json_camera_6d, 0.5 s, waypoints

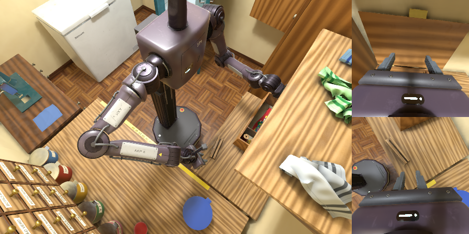R 147 221 881, 58 25 78, 42 73 -55, 29. L 605 -24 790, 75 65 6, -61 73 -31, 83. Base. Camera 1879, -4 -41 -91
{"right": {"position": [0.147, 0.221, 0.881], "rotation": [0.702, -0.640, -0.312, 0.419, 0.726, -0.546], "gripper": 0.029}, "left": {"position": [0.605, -0.024, 0.790], "rotation": [0.246, -0.197, -0.949, -0.609, 0.730, -0.310], "gripper": 0.083}, "base": [0.000, 0.000, 0.000]}

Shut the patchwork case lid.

{"right": {"position": [0.147, 0.221, 0.881], "rotation": [0.702, -0.640, -0.312, 0.419, 0.726, -0.546], "gripper": 0.029}, "left": {"position": [0.609, -0.023, 0.754], "rotation": [0.104, -0.311, -0.945, -0.608, 0.732, -0.308], "gripper": 0.083}, "base": [0.000, 0.000, 0.000]}
